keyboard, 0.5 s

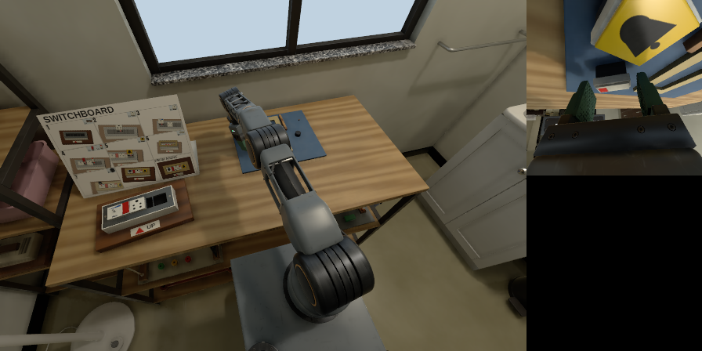R -53 665 624, 33 90 -29, 66 0 75, 61. Base. Camera 713, 0 82 57, 100 0 0

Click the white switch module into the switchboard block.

> x25
